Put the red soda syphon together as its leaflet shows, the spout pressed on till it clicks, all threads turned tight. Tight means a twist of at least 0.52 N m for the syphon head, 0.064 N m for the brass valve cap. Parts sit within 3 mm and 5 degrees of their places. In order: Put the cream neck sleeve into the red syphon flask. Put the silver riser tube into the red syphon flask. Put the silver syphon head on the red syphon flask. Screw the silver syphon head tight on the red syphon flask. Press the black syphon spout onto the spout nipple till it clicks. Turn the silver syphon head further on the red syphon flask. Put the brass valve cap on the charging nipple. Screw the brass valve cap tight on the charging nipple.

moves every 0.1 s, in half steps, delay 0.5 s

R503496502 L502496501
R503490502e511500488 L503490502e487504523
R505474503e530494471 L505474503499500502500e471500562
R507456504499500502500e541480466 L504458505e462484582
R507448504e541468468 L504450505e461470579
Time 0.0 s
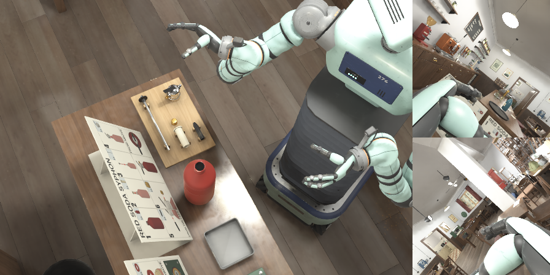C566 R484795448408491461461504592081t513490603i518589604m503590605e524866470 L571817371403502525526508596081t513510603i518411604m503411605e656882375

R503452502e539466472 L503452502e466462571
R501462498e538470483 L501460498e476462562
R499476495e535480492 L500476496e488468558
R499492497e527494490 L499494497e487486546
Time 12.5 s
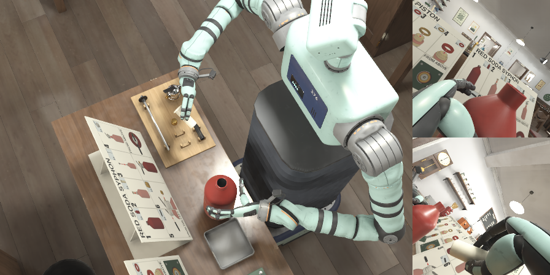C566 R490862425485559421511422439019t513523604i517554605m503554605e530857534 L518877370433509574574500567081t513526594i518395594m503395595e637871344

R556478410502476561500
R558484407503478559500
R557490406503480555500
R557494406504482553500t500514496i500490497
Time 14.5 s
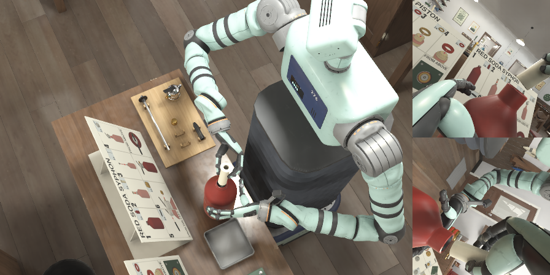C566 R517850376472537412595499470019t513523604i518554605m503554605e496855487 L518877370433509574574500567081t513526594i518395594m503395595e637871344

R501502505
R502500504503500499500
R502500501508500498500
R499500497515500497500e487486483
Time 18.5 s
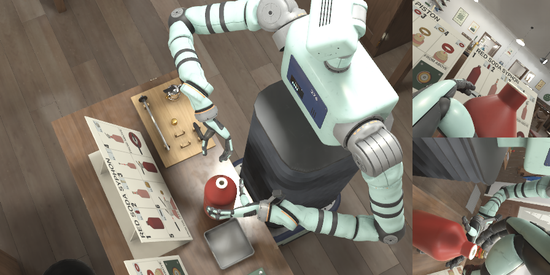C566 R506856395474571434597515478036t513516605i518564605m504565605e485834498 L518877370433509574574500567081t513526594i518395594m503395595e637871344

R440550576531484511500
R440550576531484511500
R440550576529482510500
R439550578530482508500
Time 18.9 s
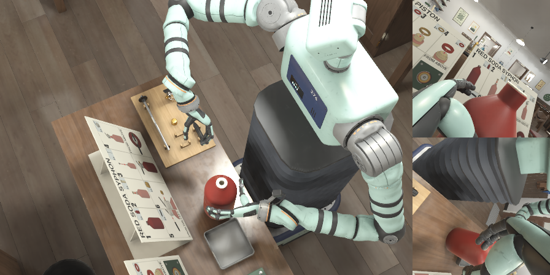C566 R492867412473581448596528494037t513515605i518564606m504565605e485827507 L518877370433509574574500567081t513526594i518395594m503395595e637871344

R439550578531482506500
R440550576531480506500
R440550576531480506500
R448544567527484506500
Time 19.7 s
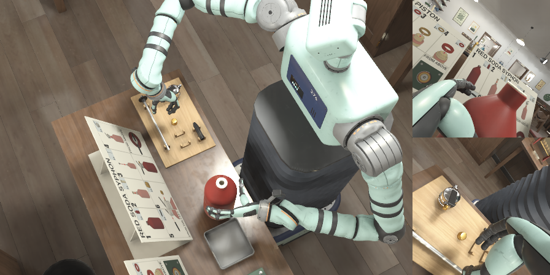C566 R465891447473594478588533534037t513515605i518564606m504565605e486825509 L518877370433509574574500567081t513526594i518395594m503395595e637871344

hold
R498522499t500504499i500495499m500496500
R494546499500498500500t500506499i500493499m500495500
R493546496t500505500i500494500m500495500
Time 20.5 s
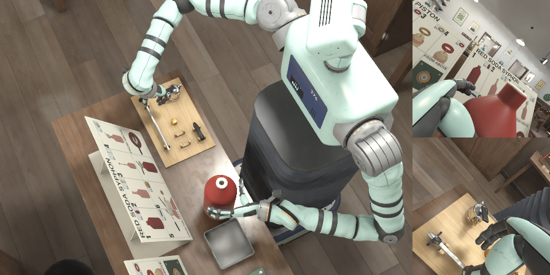C566 R459900454473595486585531543033t513516604i518561605m504562605e486829506 L518877370433509574574500567081t513526594i518395594m503395595e637871344

R497518498t500502500i500499500m500498500
Rt500503500i500498500
R502500501t499500500i500501500
Rt499501500i500498500m500498500
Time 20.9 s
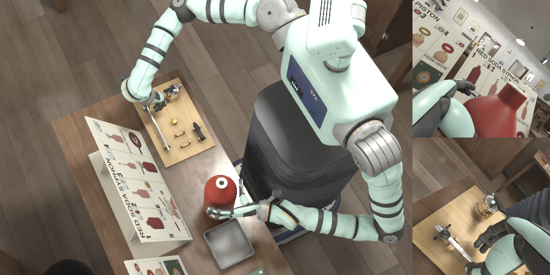C566 R457908453473595486585531543023t513521604i518556605m504557605e487834503 L518877370433509574574500567081t513526594i518395594m503395595e637871344

Rt500504500i500495500m500495500
hold
Rt500504500i500495500m500495500
Rt500504500i500495500m500495500
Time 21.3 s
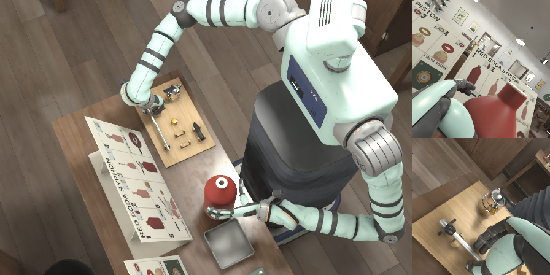C566 R456911453473595487585530543018t513524604i518554605m504555605e487836501 L518877370433509574574500567081t513526594i518395594m503395595e637871344

Rt500504500i500495500m500495500
Rt500504500i500498500m500495500
Rt500501499i499497499m500499499
Rt500504498i499496498
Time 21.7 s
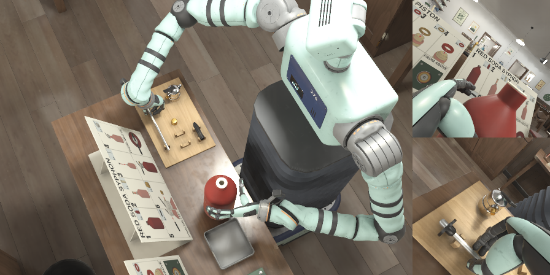C566 R456911453473595487585531543011t513527604i518550605m504551605e487836502 L518877370433509574574500567081t513526594i518395594m503395595e637871344

hold
Rm500499499
Rm500498499
hold
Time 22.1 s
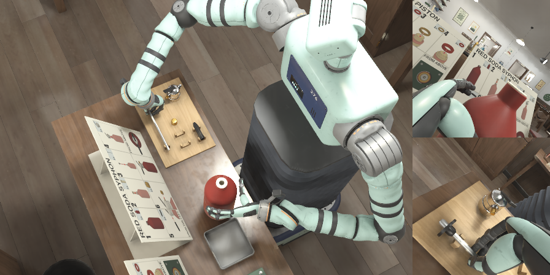C566 R456911453473595487585531543005t513530605i518547606m504547606e487836502 L518877370433509574574500567081t513526594i518395594m503395595e637871344

R501492498
R501466498
R503438499498502499500
R509422492492510493500
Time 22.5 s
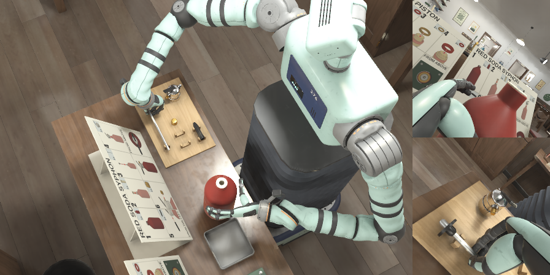C566 R456911453473595487585531543005t513530604i518547605m504548605e487836502 L518877370433509574574500567081t513526594i518395594m503395595e637871344

R517416482485520489500
R525416473478530483500
R527418465471538479500
R529420461470540476500
R532422461471540474500
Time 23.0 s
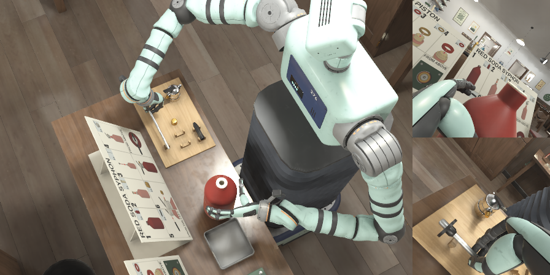C566 R457902452473595486586531541005t513530604i517547605m504548605e485829505 L518877370433509574574500567081t513526594i518395594m503395595e637871344

R532426461472540472500
R531428462471540470500
R531430462472540468500
R531432462473540466500
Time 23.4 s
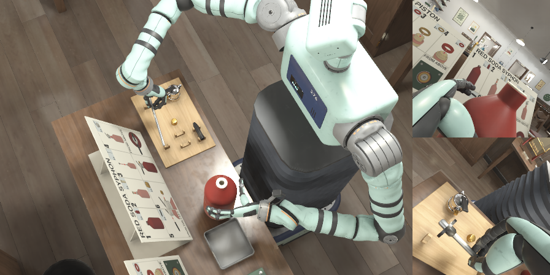C566 R462884445480594474596524514005t513530604i517547605m504548605e486822511 L518877370433509574574500567081t513526594i518395594m503395595e637871344

R532432461474538464500
R532436461477536464500
R529440461479536460500e516526516
R530440460478536457500e520550509
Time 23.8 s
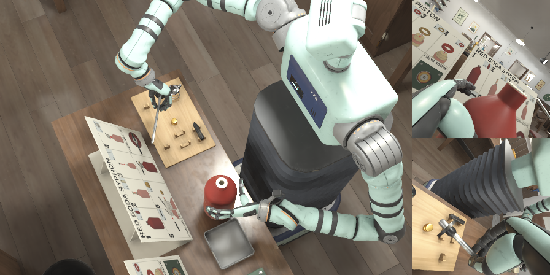C566 R469868436489591460598503481005t513530604i517547605m504548605e488819517 L518877370433509574574500567081t513526594i518395594m503395595e637871344

R532442461480534458500e522562506
R532444461480532458500e525568501
R530448460481532457500e525568493
R529450461485530454500e519548495
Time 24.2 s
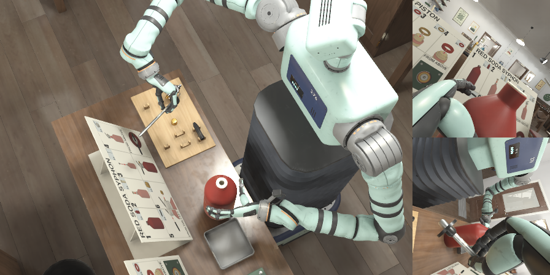C566 R475854427498584447586474455005t513530604i517547605m504547605e491821522 L518877370433509574574500567081t513526594i518395594m503395595e637871344

R531452462486528453500
R532452461486528453500
R532454461487526451500
R532456461488524449500
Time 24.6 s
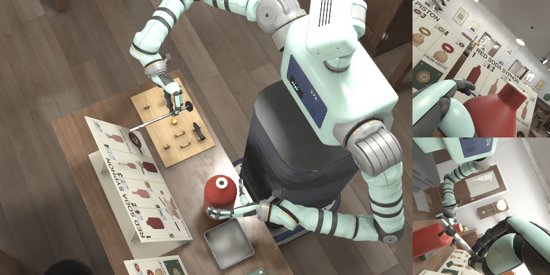C566 R482842418508575434559443443005t513530604i517547605m504547605e496834522 L518877370433509574574500567081t513526594i518395594m503395595e637871344

R532460461490522450500
R532462461492520449500
R532462461493520448500
R532464461493518448500
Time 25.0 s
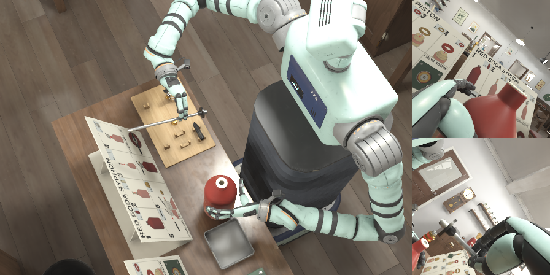C566 R489831409518563425521423440005t513530604i517547605m504547605e498837521 L518877370433509574574500567081t513526594i518395594m503395595e637871344

R532468461494516446500e463446465
R529470461497514445500
R529474461499510446500
R532476461499508446500e471474442
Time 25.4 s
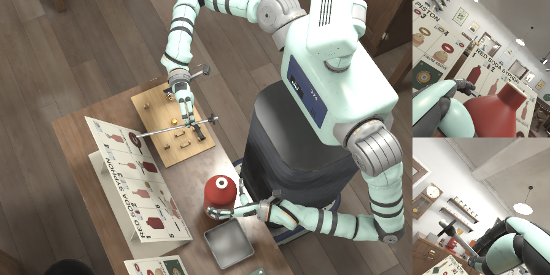C566 R495822400527549417480419445005t513530604i517547605m504547605e492828519 L518877370433509574574500567081t513526594i518395594m503395595e637871344

R532476461500508447500e474480437
R532478461500506447500e478492434
R532482461503502446500e481486433
R532482461503500446500e482486434
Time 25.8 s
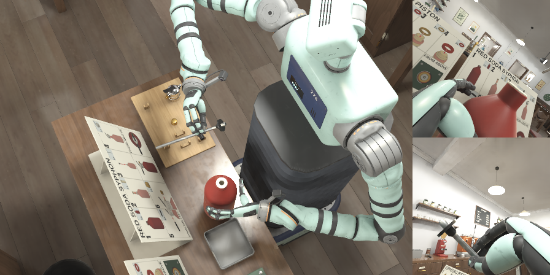C566 R502815391535532412442434452005t513530604i517547605m504547605e485820510 L518877370433509574574500567081t513526594i518395594m503395595e637871344

R532482461501498445500e490500434
R530484464502498448500e496510440
R518488480504500470500
R506494497501500491500
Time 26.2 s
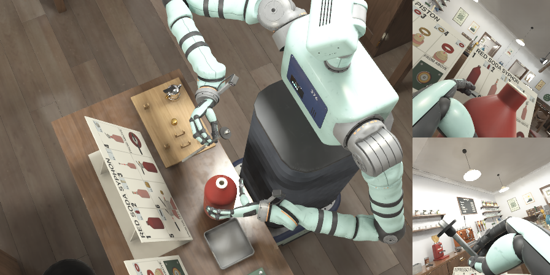C566 R509810382541516410418464456005t512530604i517547605m504547605e479816495 L518877370433509574574500567081t513526594i518395594m503395595e637871344

hold
hold
hold
hold
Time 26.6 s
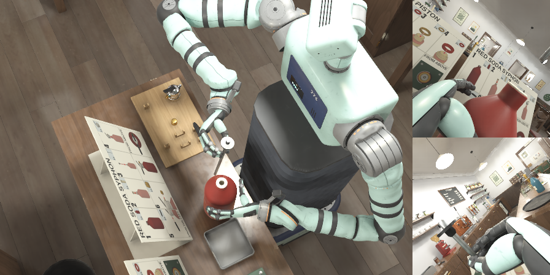C566 R515807373546500411411499454005t513530604i517547605m504547605e478816483 L518877370433509574574500567081t513526594i518395594m503395595e637871344

R503520502
R505542503498500499500
R504544505497500498500
R502538504
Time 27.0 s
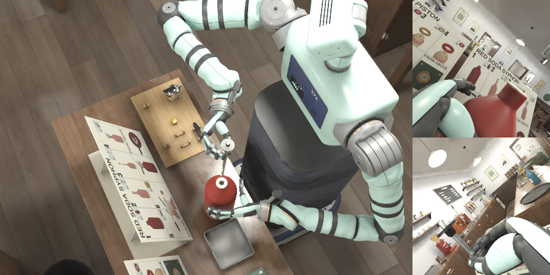C566 R515807373546500411411500454005t512530604i517547605m504547605e478817483 L518877370433509574574500567081t513526594i518395594m503395595e637871344

R503530502
R503524502
R502512501
R502502501
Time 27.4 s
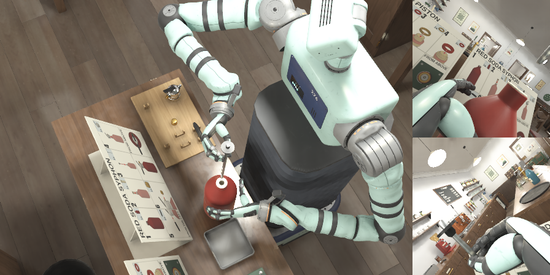C566 R516813373546499411411500454005t512530604i517547605m504547605e480825485 L518877370433509574574500567081t513526594i518395594m503395595e637871344

hold
hold
hold
hold
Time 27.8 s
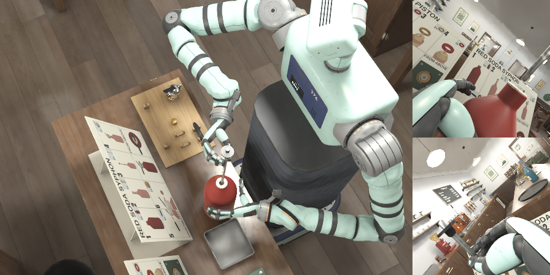C566 R516819373546498411411500454005t512530604i517547605m504547605e481830485 L518877370433509574574500567081t513526594i518395594m503395595e637871344

R504498505
R506498506
R504500505
R502502504
R502508501
R502516501
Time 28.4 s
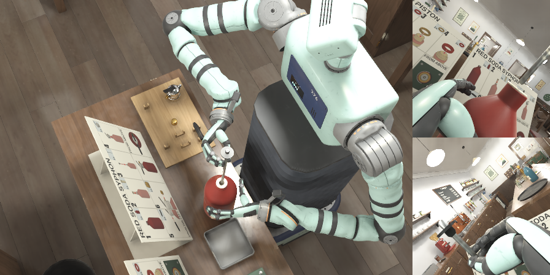C566 R516820373546498411411500454005t512530604i517547605m504547605e482830486 L518877370433509574574500567081t513526594i518395594m503395595e637871344

R502520501
R502518501
R501510503
hold
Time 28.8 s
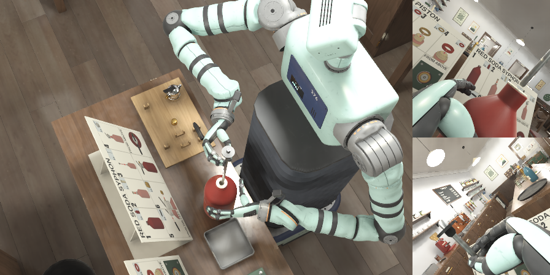C566 R516821374546498411411500454005t512530604i517547605m504547605e482831486 L518877370433509574574500567081t513526594i518395594m503395595e637871344

hold
hold
R500516500
R498536499
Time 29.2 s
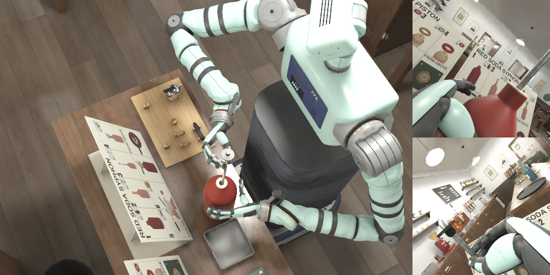C566 R516825374546498411411500454005t512530604i517547605m504547605e483835487 L518877370433509574574500567081t513526594i518395594m503395595e637871344

R497552501501500498500
R499562502
R500564500
R500564500502500501500
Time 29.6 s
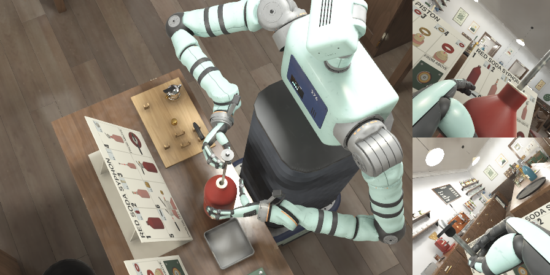C566 R516827374546498411411500454005t512530604i517547605m504547605e484836487 L518877370433509574574500567081t513526594i518395594m503395595e637871344

R500560500
R500556500
R502546501
R503532502501500498500
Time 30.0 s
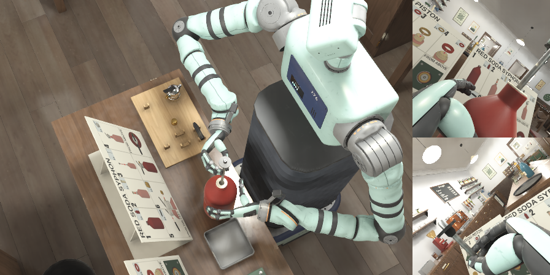C566 R515841373546498411411501454005t512530604i517547605m504547605e490846490 L518877370433509574574500567081t513526594i518395594m503395595e637871344

R501516503
hold
hold
R502498501
